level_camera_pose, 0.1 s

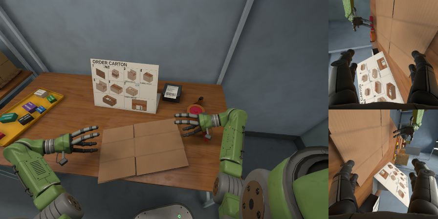R 86 599 390, -93 36 6, -37 -93 -7, 126, tips 19 -74 147, 18 74 147, -18 74 147, -18 -73 146. L -325 600 315, 85 36 38, -37 93 -6, 126, tips 19 73 147, 18 -74 147, -18 -74 147, -18 74 146. Base. Camera 721, 0 77 64, 100 0 0
R521650348407536506463407493126t500500500i500500500m500500500r500500500 L419650329585536538463593494126t500500500i500500500m500500500r500500500 B500500500

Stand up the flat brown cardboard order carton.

R522656348410543506457410492126 L417656329582543538457590493126t501500500
